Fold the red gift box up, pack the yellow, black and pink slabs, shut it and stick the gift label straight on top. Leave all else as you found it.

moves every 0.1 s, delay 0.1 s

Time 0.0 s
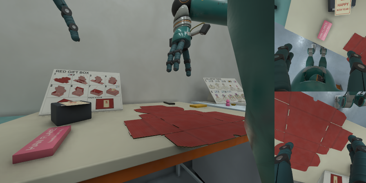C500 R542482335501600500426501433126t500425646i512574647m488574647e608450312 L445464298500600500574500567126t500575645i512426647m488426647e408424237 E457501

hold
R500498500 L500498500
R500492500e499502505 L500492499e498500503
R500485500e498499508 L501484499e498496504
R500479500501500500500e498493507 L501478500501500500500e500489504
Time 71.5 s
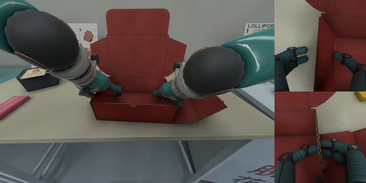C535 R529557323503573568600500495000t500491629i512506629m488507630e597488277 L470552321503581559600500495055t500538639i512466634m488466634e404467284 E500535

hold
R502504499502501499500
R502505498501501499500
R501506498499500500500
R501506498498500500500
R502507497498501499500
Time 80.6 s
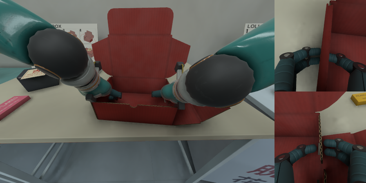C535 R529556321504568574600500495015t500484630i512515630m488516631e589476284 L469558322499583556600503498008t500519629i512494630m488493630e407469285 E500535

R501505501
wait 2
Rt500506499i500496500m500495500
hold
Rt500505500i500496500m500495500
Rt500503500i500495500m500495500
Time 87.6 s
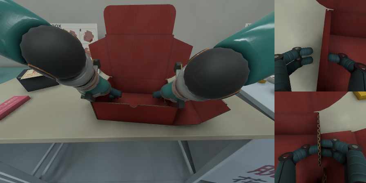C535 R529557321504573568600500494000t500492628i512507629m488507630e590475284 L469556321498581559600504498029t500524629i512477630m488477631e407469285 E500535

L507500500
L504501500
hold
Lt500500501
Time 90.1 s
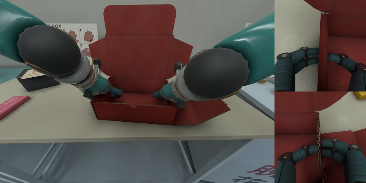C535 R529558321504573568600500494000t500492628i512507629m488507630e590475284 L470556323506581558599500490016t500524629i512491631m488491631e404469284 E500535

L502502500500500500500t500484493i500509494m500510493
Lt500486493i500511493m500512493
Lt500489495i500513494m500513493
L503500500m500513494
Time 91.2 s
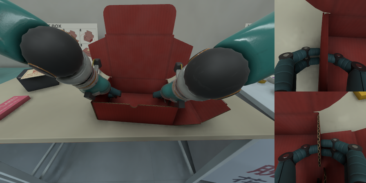C535 R529558321504573568600500494000t500492628i512507629m488507630e590475284 L469556323503581559600502492004t500515628i512493630m488493630e406469284 E500535

Rt500510495i500492497m500486488 L500511501500499501500t500495498i500507496m500508496
L500513500t500494498i500506497m500506497
L500515500i500505498
L500516500t500494498m500506498
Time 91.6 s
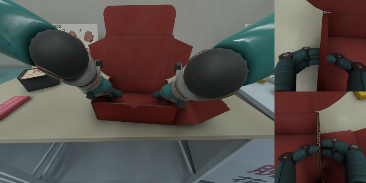C535 R529558321504573568600500494000t500492628i512507629m488507630e590475284 L469557324499580560600505494004t500515627i512494629m488494629e408469285 E500535

Lm500506498
L500514500
hold
hold
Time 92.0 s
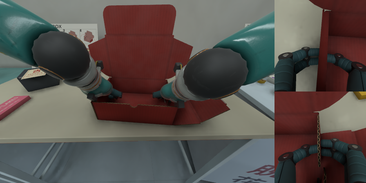C535 R529558321504573568600500494000t500492628i512507629m488507630e590475284 L469557324499581558600505495005t500515627i512493629m488493629e408470286 E500535

L500513500501500501500t500496500i500504499m500505499
Lt500497500m500504499
L500514500t500498500i500503499
L500514500501500501500i500503500m500503499
Lt500499501
L500514501
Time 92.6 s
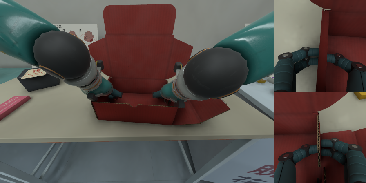C535 R529558321504573568600500495000t500492628i512507629m488507630e590475284 L469558323499582558600506494005t500515627i512493629m488493629e408469286 E500535

L500514501i500503499
L500514501t500499500m500503500
hold
hold
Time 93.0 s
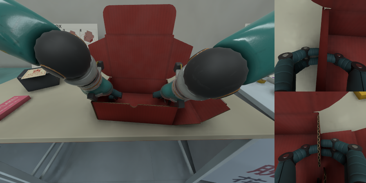C535 R529558321504573568600500494000t500492628i512507629m488507630e590475284 L469558323499582557600506494005t500515628i512493630m488493630e408469286 E500535

hold
R500506500t500507496i500494498m500490492 L500514501
R500505500t500502499i500498500m500497498 L500515501
R500503500t500499500i500501500m500501500
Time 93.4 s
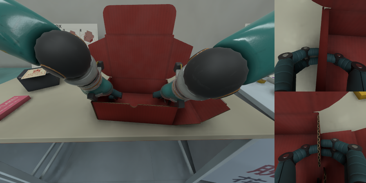C535 R529558321504573568600500494000t500492629i512507630m488507630e590475284 L469558323499582557600506494006t500515628i512493630m488493630e408469286 E500535

R500501500t500498500i500502500m500502500
R500499501t500497500i500504500m500504500 L499513501
R500495501t500496500i500505500m500505500 L499512501
R500483499t500487501i500513500m500513500 L499511501
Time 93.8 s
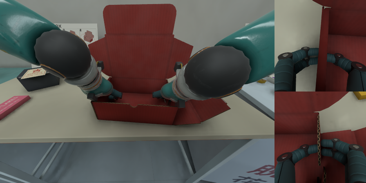C535 R529557321504573568600500495003t500489629i512509630m488509630e590474284 L469558323499582557600506494006t500515628i512493630m488492630e408469286 E500535

R501472497t500480501i500520501m500517500 L500510501
R502467496t500480503i500520504m500520503e506474498
R503468494498500500500
R511473492492500502500i500507502
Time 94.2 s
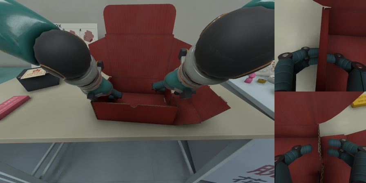C535 R529548319504573568600500495032t500474630i512524631m488523631e592467283 L469558323498582557600506494006t500515628i512493630m488493631e408469286 E500535

R521480489487499504500
R528488487483499506500
R530497486480499507500
R531501487480499508500
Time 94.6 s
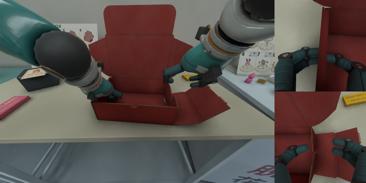C535 R537537314499583556600504495052t500465632i512534633m488533633e604455276 L469558323498582557600506494006t500515628i512493630m488493631e408469285 E500535

R531501488480499508500
R531501488479499507500e525484471
R529501489481499507500e518488476
R518501493488499505500
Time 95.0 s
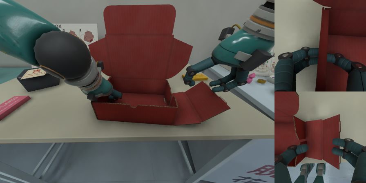C535 R550537307488595529599514494052t500465632i512534633m488533633e618448262 L469558323498582557600506494006t500515628i512493630m488493631e408469285 E500535

hold
hold
hold
Re501505500
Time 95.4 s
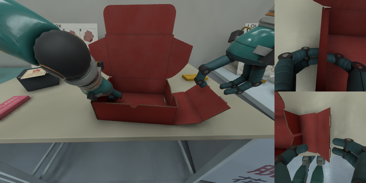C535 R554537305484597519598518493052t500465632i512534633m488533633e621447258 L469558323498582557600506494006t500515628i512493630m488493631e408469286 E500535

Re504513498
Re506519497
Re506521497
Re507522496
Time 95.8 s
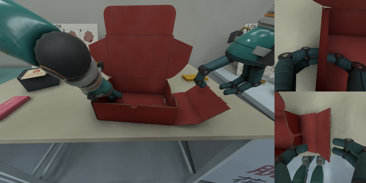C535 R554537305484597519598518493052t500465632i512534633m488533633e622452257 L469558323498582557600506494006t500515628i512493630m488493631e408470285 E500535

Re506522496
R500502501e504522497
Re504523497
Re503524496
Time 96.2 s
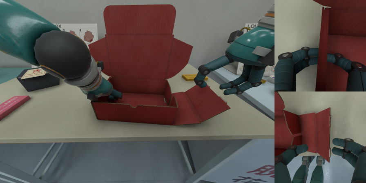C535 R554537305484597519598518493052t500465632i512534633m488533633e625460256 L469558323498582557600506494006t500515628i512493630m488493631e408469285 E500535

Re503525496
Re502525496
Re500526497
Re499526496
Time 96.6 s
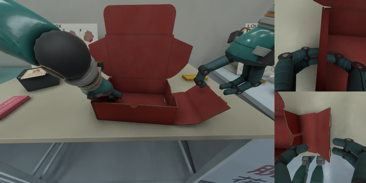C535 R554537305484597519598518493052t500465632i512534633m488533633e626471254 L469558323498582557600506494006t500515628i512493630m488493631e408469286 E500535

Re498528496
Re497527497
hold
hold
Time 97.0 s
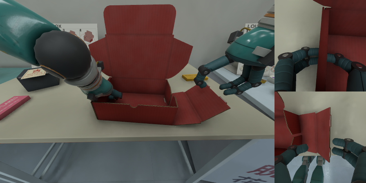C535 R554537305484597519598518493052t500465632i512534633m488533633e626482252 L469558323498582557600506494006t500515628i512493630m488493631e408469286 E500535

hold
hold
R521506498498498510500
R540512496497496520500
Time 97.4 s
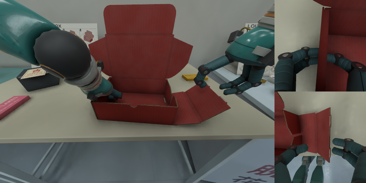C535 R554537304482597519598520494052t500465632i512534633m488533633e626483252 L469558323498582557600506494006t500515628i512493630m488493631e408469286 E500535

R545520497498497522500
R533526499499497520500e513505463
R510529501500498519500
R487527502501498520500
